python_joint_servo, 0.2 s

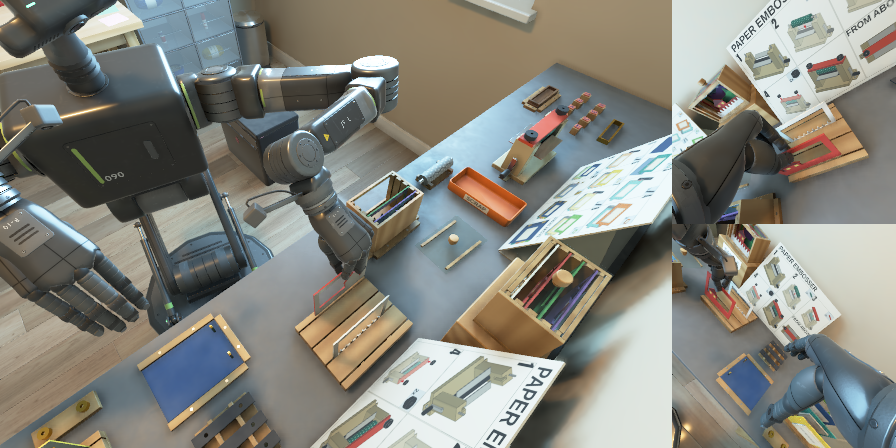R joints 128 33 -81 109 -87 80 -130, 450 -34 272, 0 0 -100, 85 52 0, 96, tips 15 -12 123, 21 106 124, 4 106 125, -13 107 122, -28 104 102. L joints 113 63 -90 122 60 -89 80, 509 286 135, 7 2 -100, -93 -37 -7, 0, tips 15 -40 125, 16 -53 126, 7 -43 69, -10 -40 61, -21 -40 55. Torso joints 177. Base. Camera 761 134 675, -52 28 -80, 46 89 1
right.servo_j([2.235, 0.584, -1.414, 1.909, -1.518, 1.392, -2.277])
right.gripper.move(0.096)
right.move_thumb(0.015, -0.012, 0.123)
right.move_index(0.021, 0.106, 0.124)
right.move_middle(0.004, 0.106, 0.125)
right.move_ring(-0.013, 0.107, 0.122)
right.move_little(-0.028, 0.104, 0.102)
left.servo_j([1.966, 1.094, -1.570, 2.125, 1.056, -1.559, 1.388])
left.gripper.move(0.000)
left.move_thumb(0.015, -0.040, 0.125)
left.move_index(0.016, -0.053, 0.126)
left.move_middle(0.007, -0.043, 0.069)
left.move_ring(-0.010, -0.040, 0.061)
left.move_little(-0.021, -0.040, 0.055)
torso.move(0.177)
base.move(0.000, 0.000, 0.000)

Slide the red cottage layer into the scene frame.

left.servo_j([2.050, 1.073, -1.493, 2.067, 1.164, -1.643, 1.307])
left.move_thumb(0.016, -0.047, 0.123)
left.move_index(0.017, -0.046, 0.124)
left.move_middle(0.007, -0.044, 0.067)
left.move_ring(-0.010, -0.041, 0.059)
left.move_little(-0.021, -0.040, 0.054)
